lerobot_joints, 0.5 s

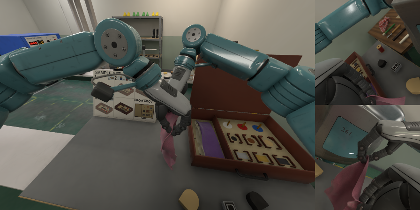R joints 107 18 -79 71 132 -102 -79, 451 -59 253, 0 0 -100, -78 62 0, 1, tips 17 41 123, 21 57 125, 5 57 124. L joints 111 23 -77 110 115 -67 -11, 345 -34 266, 0 0 -100, 18 98 0, 0, tips 14 -45 122, 20 -57 124, 4 -57 124. Torso joints 290. Base. Head 0 37. Camera 162 0 488, 80 0 -60, 0 -100 0
{"right_j1.pos": 107.0, "right_j2.pos": 18.5, "right_j3.pos": -78.9, "right_j4.pos": 70.6, "right_j5.pos": 131.5, "right_j6.pos": -101.7, "right_j7.pos": -78.6, "right_grip.pos": 1, "right_thumb_x.pos": 16.7, "right_thumb_y.pos": 41.0, "right_thumb_z.pos": 122.9, "right_index_x.pos": 20.9, "right_index_y.pos": 57.2, "right_index_z.pos": 124.7, "right_middle_x.pos": 4.5, "right_middle_y.pos": 56.6, "right_middle_z.pos": 124.4, "left_j1.pos": 111.4, "left_j2.pos": 23.4, "left_j3.pos": -76.8, "left_j4.pos": 109.5, "left_j5.pos": 114.8, "left_j6.pos": -66.7, "left_j7.pos": -11.3, "left_grip.pos": 0, "left_thumb_x.pos": 14.1, "left_thumb_y.pos": -44.9, "left_thumb_z.pos": 122.2, "left_index_x.pos": 20.4, "left_index_y.pos": -56.6, "left_index_z.pos": 124.5, "left_middle_x.pos": 4.0, "left_middle_y.pos": -57.2, "left_middle_z.pos": 124.0, "t1.pos": 290.2, "forward.pos": 0.0, "left.pos": 0.0, "turn_left.pos": 0.0, "pan.pos": 0.1, "tilt.pos": 37.2}

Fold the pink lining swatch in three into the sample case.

{"right_j1.pos": 105.6, "right_j2.pos": 19.0, "right_j3.pos": -79.2, "right_j4.pos": 71.9, "right_j5.pos": 130.3, "right_j6.pos": -99.7, "right_j7.pos": -77.9, "right_grip.pos": 0, "right_thumb_x.pos": 16.5, "right_thumb_y.pos": 50.3, "right_thumb_z.pos": 119.5, "right_index_x.pos": 20.2, "right_index_y.pos": 50.5, "right_index_z.pos": 121.9, "right_middle_x.pos": 4.6, "right_middle_y.pos": 53.4, "right_middle_z.pos": 122.9, "left_j1.pos": 109.8, "left_j2.pos": 24.0, "left_j3.pos": -77.8, "left_j4.pos": 111.0, "left_j5.pos": 113.0, "left_j6.pos": -65.5, "left_j7.pos": -11.2, "left_grip.pos": 0, "left_thumb_x.pos": 16.2, "left_thumb_y.pos": -50.9, "left_thumb_z.pos": 119.5, "left_index_x.pos": 20.1, "left_index_y.pos": -49.2, "left_index_z.pos": 121.7, "left_middle_x.pos": 4.2, "left_middle_y.pos": -55.5, "left_middle_z.pos": 123.2, "t1.pos": 290.3, "forward.pos": 0.0, "left.pos": 0.0, "turn_left.pos": 0.0, "pan.pos": 0.2, "tilt.pos": 37.1}
